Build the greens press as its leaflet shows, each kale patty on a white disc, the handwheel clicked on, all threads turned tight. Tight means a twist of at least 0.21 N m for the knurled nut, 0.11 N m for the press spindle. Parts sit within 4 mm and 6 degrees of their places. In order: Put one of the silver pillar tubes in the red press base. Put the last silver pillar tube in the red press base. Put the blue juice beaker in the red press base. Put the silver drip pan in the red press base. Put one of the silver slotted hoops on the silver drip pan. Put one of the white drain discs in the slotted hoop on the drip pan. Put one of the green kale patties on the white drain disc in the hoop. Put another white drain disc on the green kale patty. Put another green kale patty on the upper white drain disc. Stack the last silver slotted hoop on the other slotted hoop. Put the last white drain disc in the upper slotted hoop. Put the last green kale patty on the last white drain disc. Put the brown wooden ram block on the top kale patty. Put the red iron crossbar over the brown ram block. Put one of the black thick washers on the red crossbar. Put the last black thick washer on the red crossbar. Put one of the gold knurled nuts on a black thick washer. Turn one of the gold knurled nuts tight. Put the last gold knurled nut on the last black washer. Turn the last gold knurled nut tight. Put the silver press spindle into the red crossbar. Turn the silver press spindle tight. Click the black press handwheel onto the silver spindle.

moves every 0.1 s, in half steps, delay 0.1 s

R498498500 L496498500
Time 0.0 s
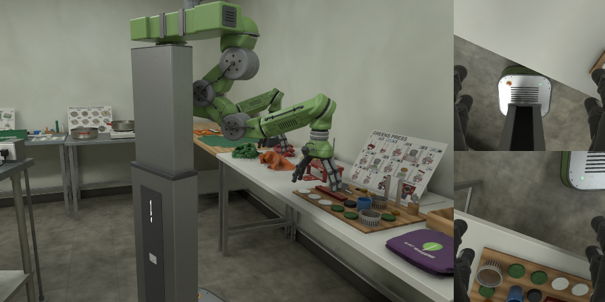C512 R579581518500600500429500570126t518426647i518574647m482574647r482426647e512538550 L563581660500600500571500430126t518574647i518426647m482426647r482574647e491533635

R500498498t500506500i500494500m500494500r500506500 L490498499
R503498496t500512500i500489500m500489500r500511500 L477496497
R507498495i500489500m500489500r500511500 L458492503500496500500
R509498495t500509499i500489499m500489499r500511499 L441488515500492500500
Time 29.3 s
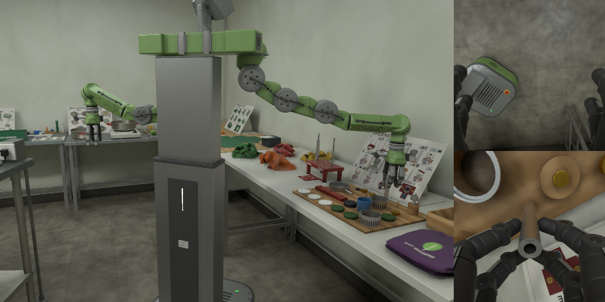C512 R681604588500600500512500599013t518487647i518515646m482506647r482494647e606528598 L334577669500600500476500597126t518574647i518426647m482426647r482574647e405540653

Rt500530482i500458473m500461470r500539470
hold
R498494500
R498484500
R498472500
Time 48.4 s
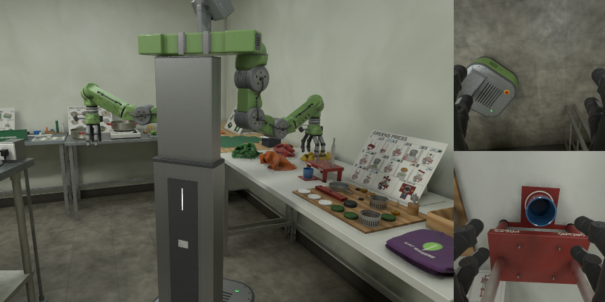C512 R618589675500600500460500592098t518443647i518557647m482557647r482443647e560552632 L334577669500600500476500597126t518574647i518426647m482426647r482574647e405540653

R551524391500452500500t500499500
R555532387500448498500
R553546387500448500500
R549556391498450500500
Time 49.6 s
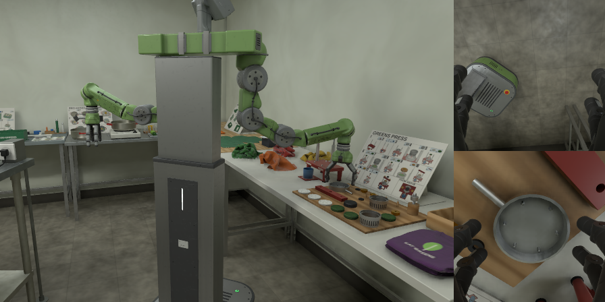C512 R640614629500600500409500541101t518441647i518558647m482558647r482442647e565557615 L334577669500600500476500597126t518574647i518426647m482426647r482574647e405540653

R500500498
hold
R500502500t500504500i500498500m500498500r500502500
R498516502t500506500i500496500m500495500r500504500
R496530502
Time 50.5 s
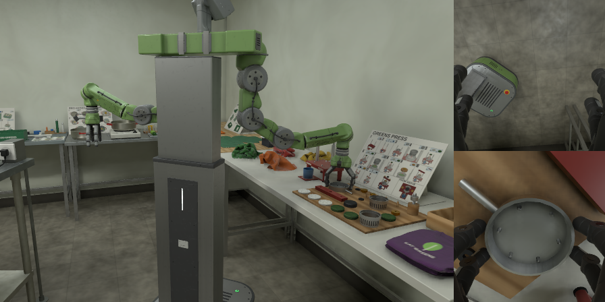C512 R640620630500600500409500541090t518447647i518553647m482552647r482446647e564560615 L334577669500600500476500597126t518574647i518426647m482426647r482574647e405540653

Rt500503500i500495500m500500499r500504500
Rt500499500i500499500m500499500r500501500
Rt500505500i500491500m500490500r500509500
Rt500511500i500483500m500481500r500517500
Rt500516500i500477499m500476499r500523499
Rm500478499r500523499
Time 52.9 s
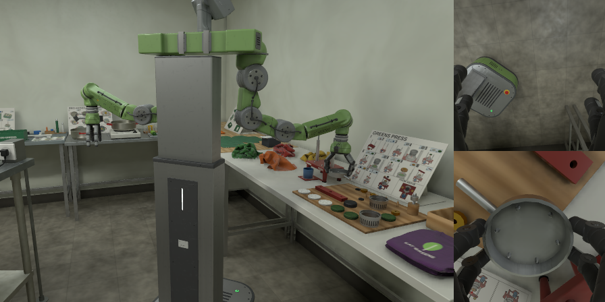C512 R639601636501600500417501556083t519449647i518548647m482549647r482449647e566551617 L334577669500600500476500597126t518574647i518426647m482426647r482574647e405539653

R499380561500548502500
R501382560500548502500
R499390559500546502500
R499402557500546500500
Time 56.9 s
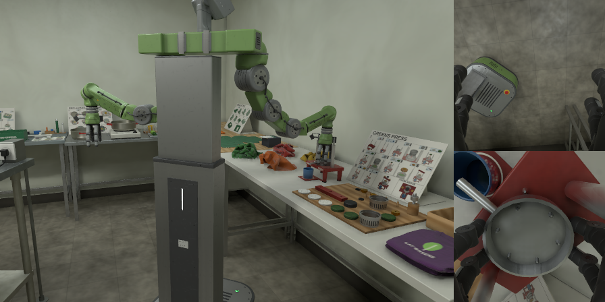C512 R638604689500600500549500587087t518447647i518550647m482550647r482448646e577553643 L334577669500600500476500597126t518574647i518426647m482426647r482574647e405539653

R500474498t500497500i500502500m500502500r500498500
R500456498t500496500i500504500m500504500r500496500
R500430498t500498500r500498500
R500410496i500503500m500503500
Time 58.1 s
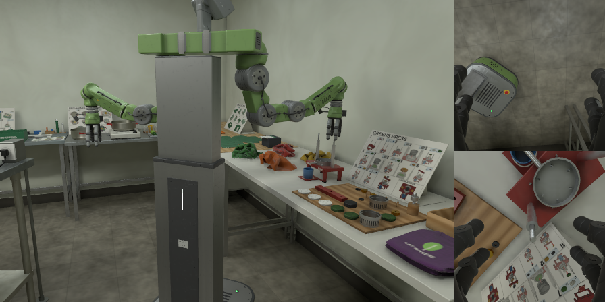C512 R642565667500600501544499590095t518444647i518555647m482555647r482444647e579531634 L334577669500600500476500597126t518574647i518426647m482426647r482574647e405539653

R523526372498492502500
R523548374498494502500
R523562376498494500500
R523564376500494498500
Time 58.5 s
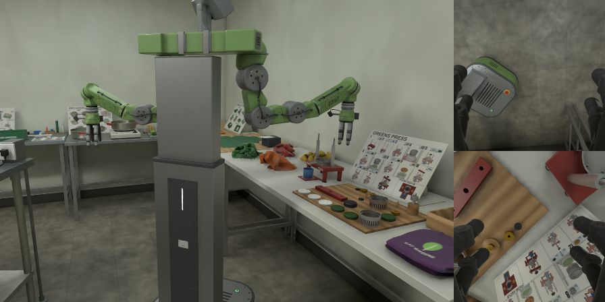C512 R648569641500600500539500592095t518444647i518555647m482555647r482444647e578533621 L334577669500600500476500597126t518574647i518426647m482426647r482574647e405539653

R521562379500494500500
R521562379498494500500
R521560379498494498500
R521562379500494498500
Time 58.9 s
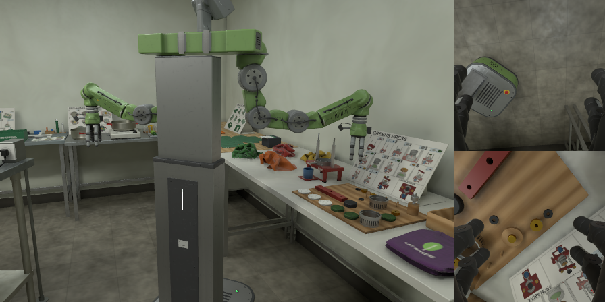C512 R653582616499600500535500594095t518444647i518555647m482555647r482444647e580542611 L334577669500600500476500597126t518574647i518426647m482426647r482574647e405539653

R522562380500494498500
R522562380498492500500
R520558387498492498500
R520552399500492498500
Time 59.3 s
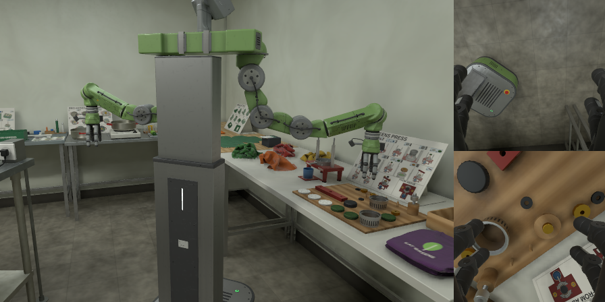C512 R657595591499600500530500595095t518444647i518555647m482555647r482444647e583546601 L334577669500600500476500597126t518574647i518426647m482426647r482574647e405539653

R513550424500494498500
R510546446498496498500
R505538471
R503526488
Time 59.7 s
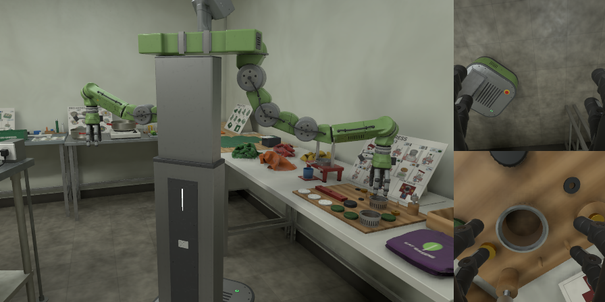C512 R661606574499600501526500597095t518444647i518555647m482555647r482444647e587546593 L334577668500600500476500597126t518574647i518426647m482426647r482574647e405539653

R500514496
hold
hold
hold
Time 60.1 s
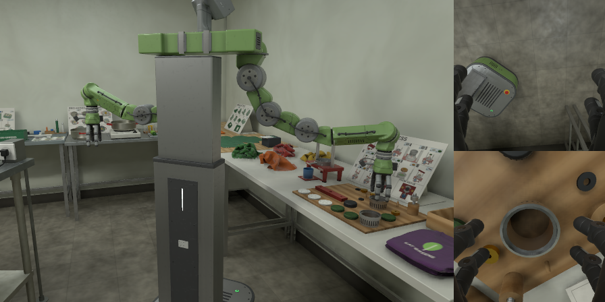C512 R661610572500600500526500597095t518444647i518555647m482555647r482444647e587547592 L334577669500600500476500597126t518574647i518426647m482426647r482574647e405539653

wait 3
R500500502
hold
hold
R498498500
R498500500t500503500i500498500m500497500r500503500
R498516500t500506500i500496500m500495500r500505500
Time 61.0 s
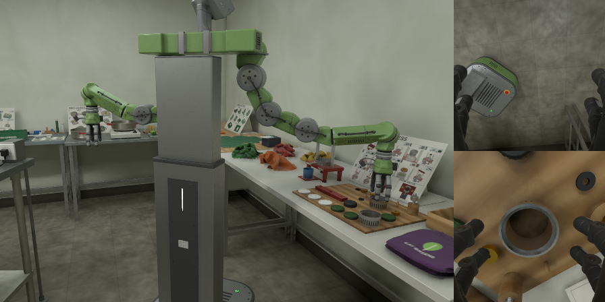C512 R661610573500600500526500597095t518444647i518555647m482555647r482444647e587547593 L334577669500600500476500597126t518574647i518426647m482426647r482574647e405539653

R498530500r500505500
R498528498i500496500m500495500r500505500
R500514498i500496500m500495500r500505500
Rt500501500i500496500m500495500r500505500
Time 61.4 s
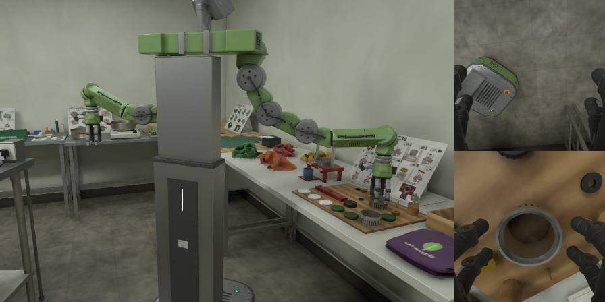C512 R661614573500600500526500597085t518450647i518551647m482551647r482449647e587548592 L334577669500600500476500597126t518574647i518426647m482426647r482574647e405539653

R498500500t500502500i500496500m500495500r500505500
Rt500503500i500496500m500495500r500505500
Rt500504500i500496500m500495500r500505500
Rt500504500i500495500m500495500r500505500
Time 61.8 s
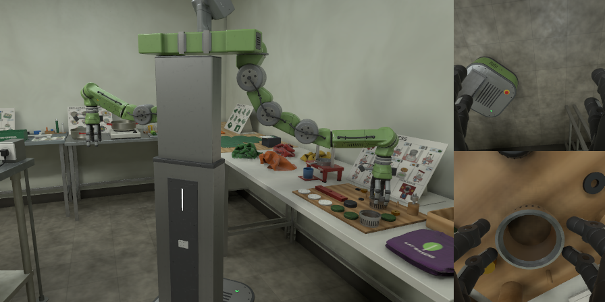C512 R661615573500600500526500597079t518452647i518547647m482545647r482455646e587549592 L334577669500600500476500597126t518574647i518426647m482426647r482574647e405539653

Rt500503500i500495500m500495500r500505500
Rt500504500i500495500m500495500r500505500
Rt500505500i500495500m500495500r500505500
Rt500505500i500495500m500499500r500505500
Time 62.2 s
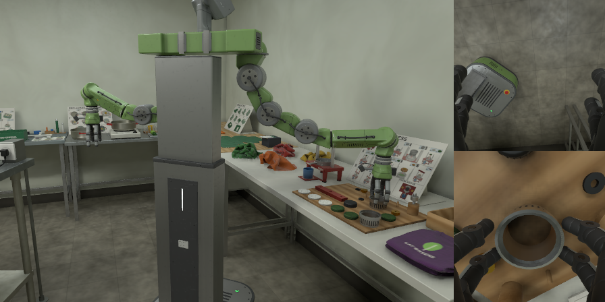C512 R661615573500600500526500597070t518456647i518542647m482540647r482460647e587549592 L334577669500600500476500597126t518574647i518426647m482426647r482574647e405539653

Rt500505500i500495500m500501500r500499500
Rt500505500i500500499r500499500
Rt500501500i500498500m500498500r500502500
Rt500505499i500491499m500490499r500510499
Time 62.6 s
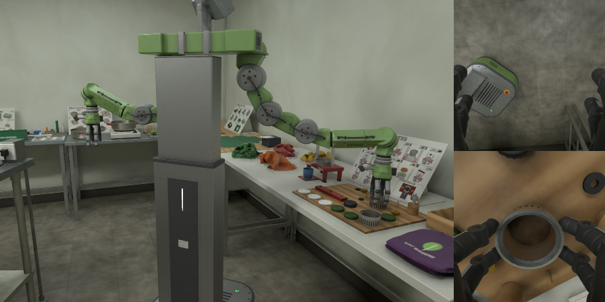C512 R661615573500600500526500597063t518461647i518540647m482540647r482460647e587549592 L334577669500600500476500597126t518574647i518426647m482426647r482574647e405539653

Rt500510498i500482497m500482497r500517497
Rt500513498i500478496m500479496r500520496
R498488502500498500500t500513498i500480496
R499474506m500482497
R496456521500494500500
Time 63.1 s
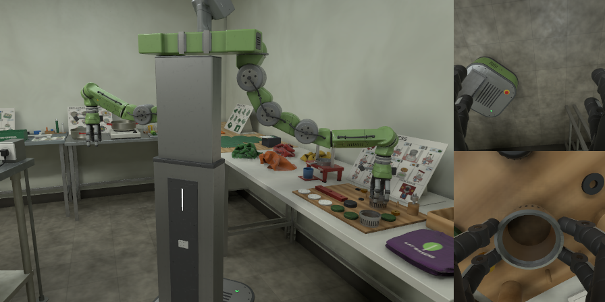C512 R661614573500600500525500597059t519462646i518537646m482538646r482462646e587549593 L334577669500600500476500597126t518574647i518426647m482426647r482574647e405539653

R492444537500488500500
R486438564500478500500
R483436589500472500500
R479434607500466502500
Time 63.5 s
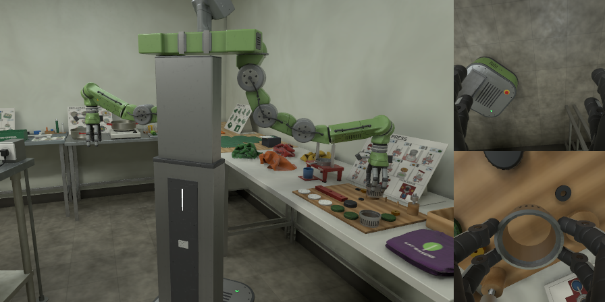C512 R659603582500600500515500599059t519462646i518537646m482538646r482462646e584548596 L334577669500600500476500597126t518574647i518426647m482426647r482574647e405539653

R478432614500462502500
R478432616502460502500
R478432614502462502500
R478432614500460502500
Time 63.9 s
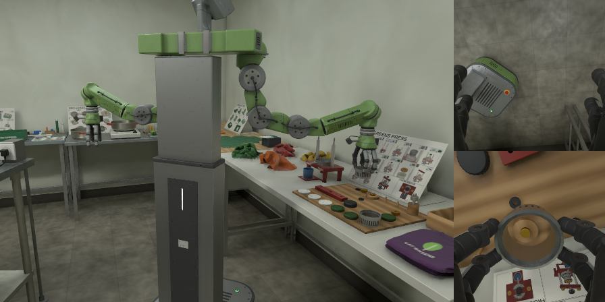C512 R655589605501600500488500599059t519462646i518537646m482538646r482462646e580546606 L334577669500600500476500597126t518574647i518426647m482426647r482574647e405539653

R478432614500460502500
R478432614502460502500
R479432611502460502500
R479430611500460500500
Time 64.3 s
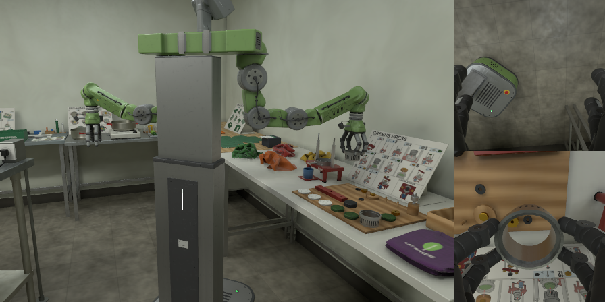C512 R650575628500600500461500592059t519462646i518537646m482538646r482462646e578538615 L334577669500600500476500597126t518574647i518426647m482426647r482574647e405539653

R477432612500460500500
R478432614502460500500
R478438614502460502500
R476454618500458502500
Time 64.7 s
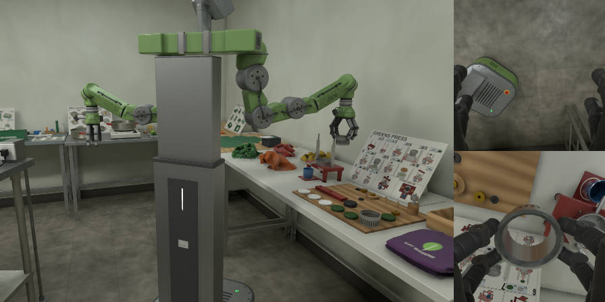C512 R645562652501600500437501577059t519462646i518537646m482538646r482462646e578527625 L334577669500600500476500597126t518574647i518426647m482426647r482574647e405539653

R476474620500458500500
R478492616502462500500
R478508603502466500500
R483536577502474500500
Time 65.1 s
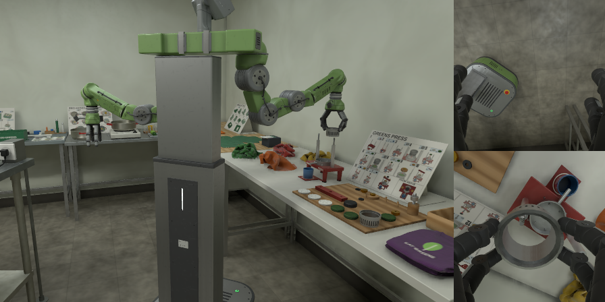C512 R640557676500600499417500557059t519462646i518537646m482538646r482462646e579520637 L334577669500600500476500597126t518574647i518426647m482426647r482574647e405539653

R488562552502482500500
R494584531502488500500
R496594519
R499588508502496500500
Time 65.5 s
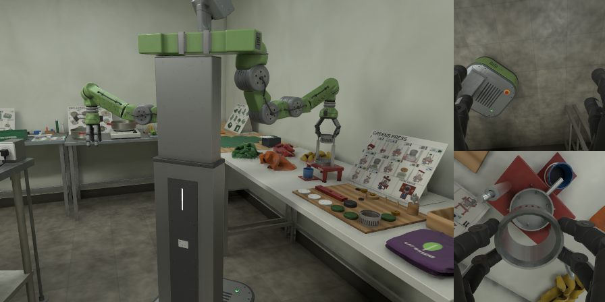C512 R638571687499600499411500545059t519462646i518537646m482538646r482462646e579528644 L334577669500600500476500597126t518574647i518426647m482426647r482574647e405539653

R498572504
R498548500
R498532498
R500514498
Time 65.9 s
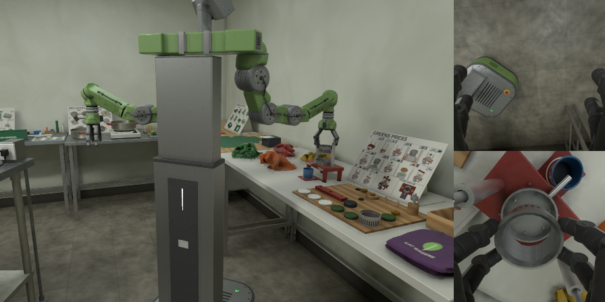C512 R638584689499600500410500544059t519462646i518537646m482538646r482462646e578537644 L334577669500600500476500597126t518574647i518426647m482426647r482574647e405539653

R500504498
Re491454493
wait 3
R500498496
Re491456493
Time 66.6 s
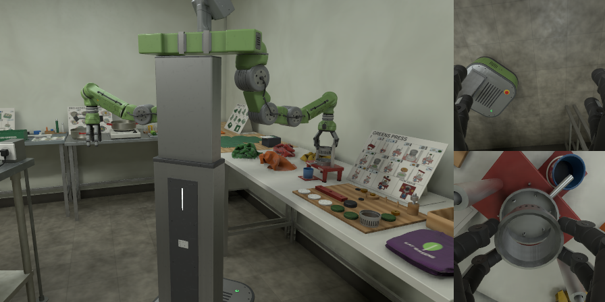C512 R638586689500600500410500544059t519462646i518537646m482538646r482462646e578539644 L334577669500600500476500597126t518574647i518426647m482426647r482574647e405539653

R500498496
Re491454493
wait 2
R498514498
R498530498
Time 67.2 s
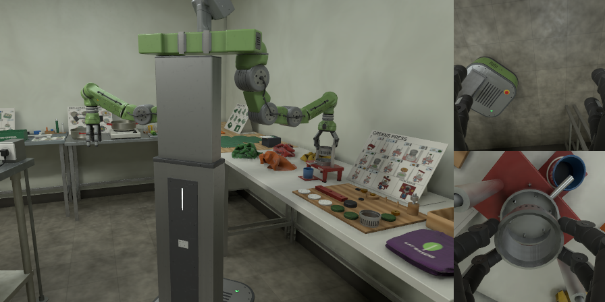C512 R638586688500600500410500544059t519462646i518537646m482538646r482462646e578539643 L334577669500600500476500597126t518574647i518426647m482426647r482574647e405539653

R498546496
R500548498
R500542498
R500528498
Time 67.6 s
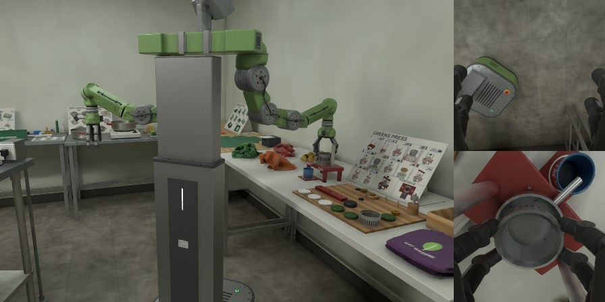C512 R638595688499600500410499544059t519462646i518537646m482538646r482462646e577543643 L334577669500600500476500597126t518574647i518426647m482426647r482574647e405539653

R500512498502500498500
hold
hold
hold
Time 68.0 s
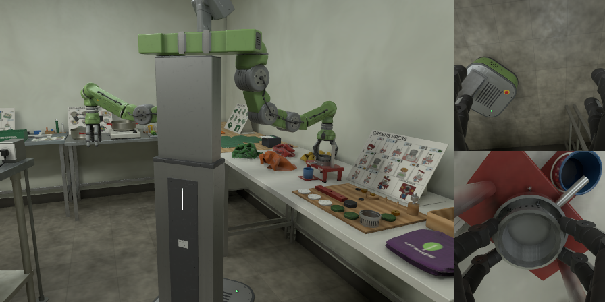C512 R638598688500600500410500544059t519462646i518537646m482538646r482462646e576545642 L334577669500600500476500597126t518574647i518426647m482426647r482574647e405539653

Ri501481497m501482497r501519497
Rt499505501i501489500m501489500r501512500
Rt499490504i501506504m501507504r501494504
Rt500476503i500520503m500520503r500480503
Rt500467499i500535499m500535499r500466499
Rt500476497r500470497
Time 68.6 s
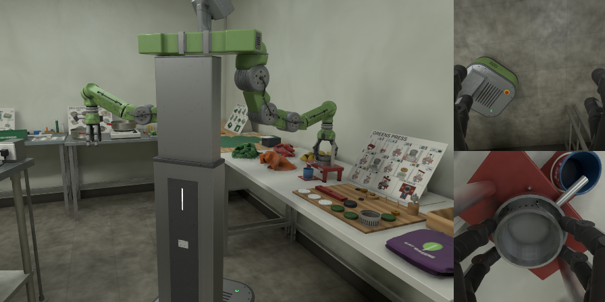C512 R638598688500600500410500544074t518453650i518543650m482544650r482456650e576545642 L334577669500600500476500597126t518574647i518426647m482426647r482574647e405539653

Rt500487498
Rt500494499i500508498m500507498
Ri500503499
Rt500497499
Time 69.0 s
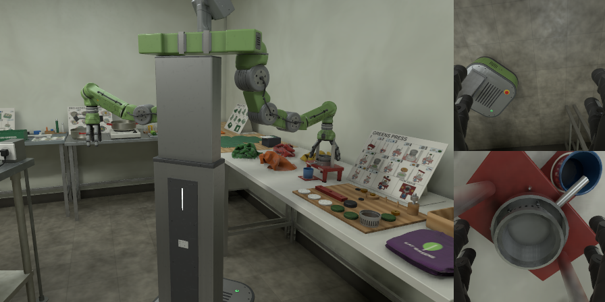C512 R638598688500600500410500544126t518427648i518572647m482573647r482427647e576545642 L334577669500600500476500597126t518574647i518426647m482426647r482574647e405539653

R500498498t500504499i500497500m500498500r500502500
R500488498t500510500i500492500m500492500r500508500
R500474498t500512500i500488500m500488500r500512500
R500456498t500511500i500489500m500489500r500511500
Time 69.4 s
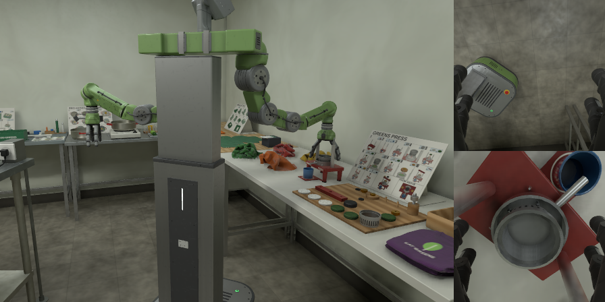C512 R638597688500600500410500544125t518430647i518570647m482571647r482429647e576545642 L334577669500600500476500597126t518574647i518426647m482426647r482574647e405539653

R500438498t500508500i500489500m500489500r500510500
R500420498t500506500i500489500m500489500r500511500
R500410498t500504500i500489500m500489500r500511500
R498414498t500505500i500489500m500489500r500510500
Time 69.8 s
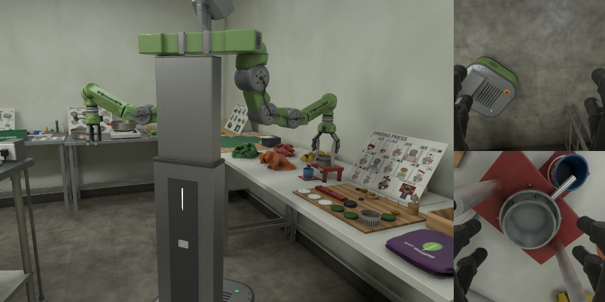C512 R638585688501600500410500544098t518442647i518556647m482556647r482443647e577540643 L334577669500600500476500597126t518574647i518426647m482426647r482574647e405539653

R500424498t500507500i500489497m500489497r500511498
R500442498t500508500i500489493m500489493r500511493
R500456500t500508500i500495497m500495497
R500476498t500508497i500496494m500496494r500505494e500472502 Le500502500
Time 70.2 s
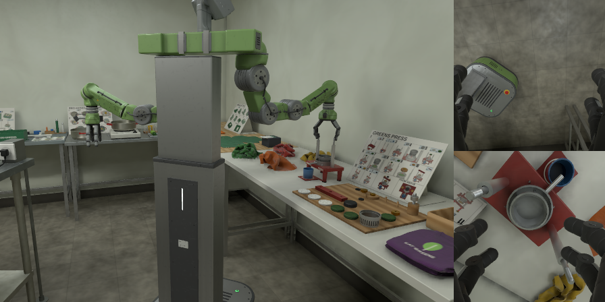C512 R638570688501600501410500544077t518449647i518542644m482542644r482457645e578530644 L334577669500600500476500597126t518574647i518426647m482426647r482574647e405539653

R500490498t500509494
Rt500503497i500498499m500498499r500502499
Rt500503502i500492498m500492498r500507498
Rt500503496i500500499m500500499r500500499 B500500499
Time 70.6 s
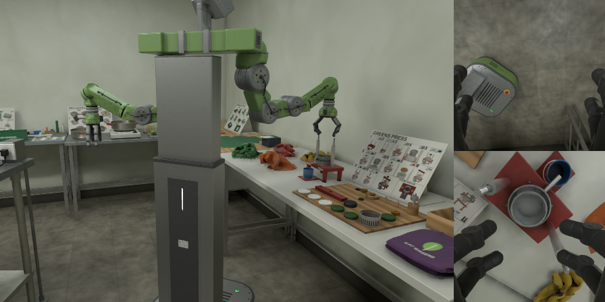C512 R638567688500600500410500544063t518459643i518538639m482538639r482462639e578527644 L334577669500600500476500597126t518574647i518426647m482426647r482574647e405540653

Rt500505499i500495499m500495499r500504500 B501504490
Rt500509496i500492497m500492497r500508498 B504511474
Rt500500498i500501500m500501500r500498500 B507519456
Rt500498497i500505500m500505500r500495500 B510525442
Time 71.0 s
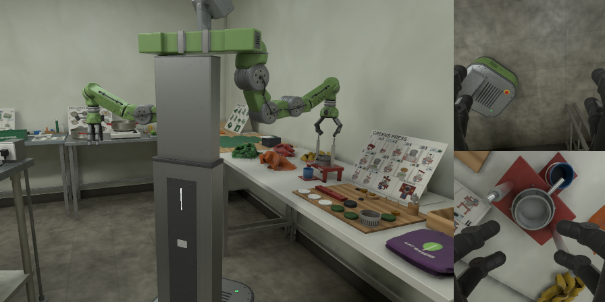C512 R639567684500600500412500547053t518464642i518533638m482533638r482467638e578527642 L335577674500600500479500598126t518574647i518426647m482426647r482574647e405540656

B511528434
B511529432
B510527437
B508522449
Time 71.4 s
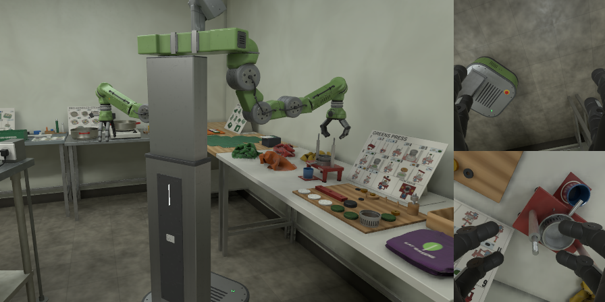C512 R641567663500600500421500562059t518462639i518537638m482537638r482463638e574527632 L340577707500600500497500600126t518574647i518426647m482426647r482574647e406540677

B506514465
B503506483
hold
hold
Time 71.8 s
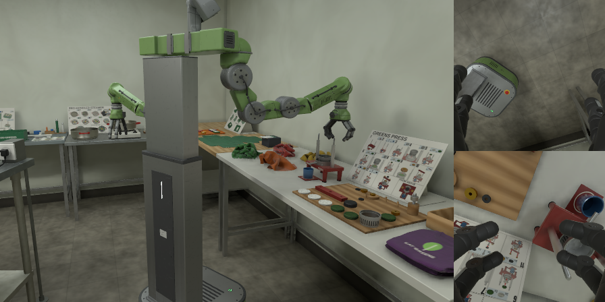C512 R641567650500600500429500570060t518462639i518538638m482538638r482462638e571527626 L347577727500600500508500600126t518574647i518426647m482426647r482574647e409540689

hold
hold
hold
hold
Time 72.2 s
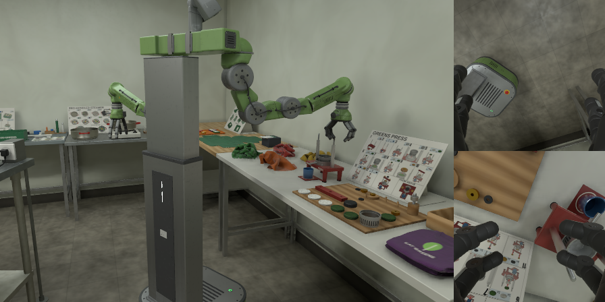C512 R642567649500600500429500570060t518462639i518538638m482538638r482462638e571527626 L347577726500600500508500600126t518574647i518426647m482426647r482574647e409540689

hold
hold
hold
R493506489500506500500
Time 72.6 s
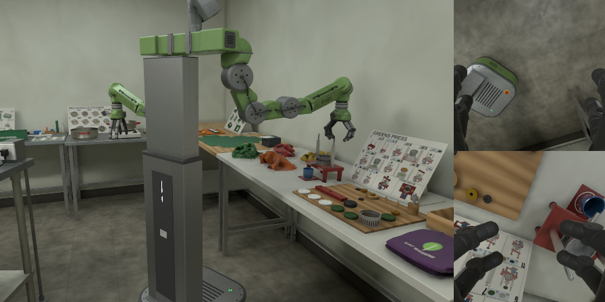C512 R641567649500600500429500570060t518462639i518538638m482538638r482462638e571527626 L347577726500600500508500600126t518574647i518426647m482426647r482574647e409540689

R483514480500514500500e484512488
R472528467500524500500e471526479
R462538452500534500500e460540473
R450554436500548500500e447556464
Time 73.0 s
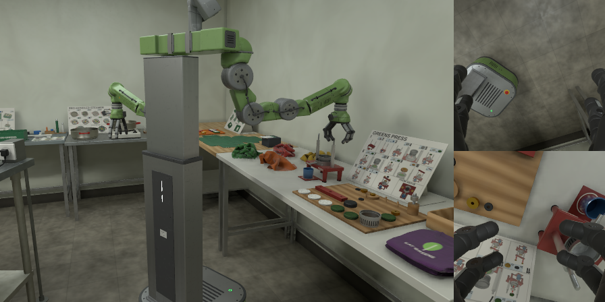C512 R639570646500600500435500576060t518462639i518538638m482538638r482462638e568530624 L347577726500600500508500600126t518574647i518426647m482426647r482574647e409539689

R442562424500558500500e433558460
R435572417500564502500e426558459
R433574413500568502500
R431576412500570502500
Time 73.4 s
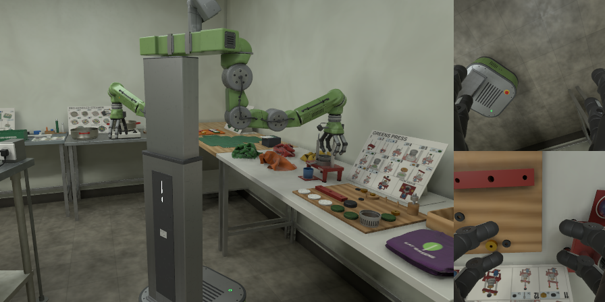C512 R628582631501600501469500595060t518462639i518538638m482538638r482462638e555541616 L347577726500600500508500600126t518574647i518426647m482426647r482574647e409540689

R431574414500572502500
R431574414498574502500
R433574415498574502500
R440572425498568502500
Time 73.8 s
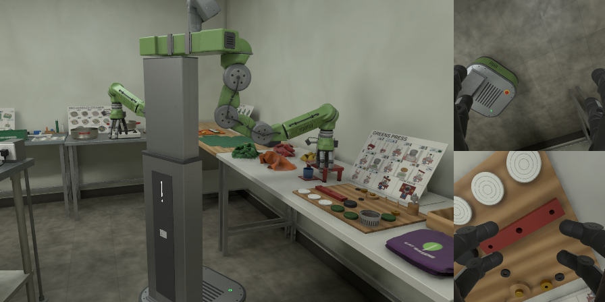C512 R614598613501600501520499598060t518462639i518538638m482538638r482462638e539555608 L347577726500600500508500600126t518574647i518426647m482426647r482574647e409540689

R450570436500558500500
R466568456500538500500
R483562476498520500500
R495546493498508500500
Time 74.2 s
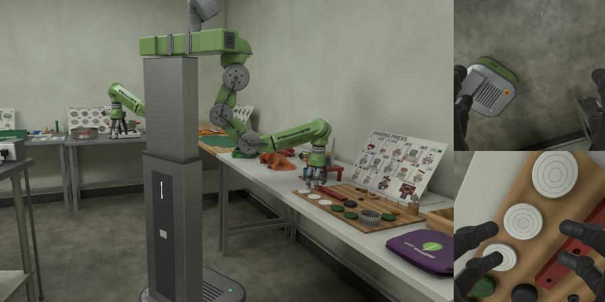C512 R603612600501600501557499582060t518462639i518538638m482538638r482462638e528564606 L347577726500600500508500600126t518574647i518426647m482426647r482574647e409540689

R500530498
R500514500500500500500
R500506500
hold
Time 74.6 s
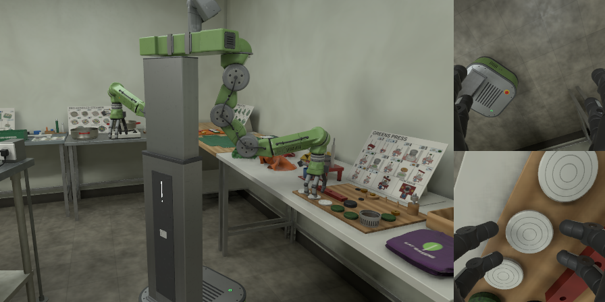C512 R602619599500600500561500580060t518462639i518538638m482538638r482462638e526567606 L347577726500600500508500600126t518574647i518426647m482426647r482574647e409540689

hold
hold
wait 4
R498516500t500504495i500495493m500495493r500505493
R498530500t500506492
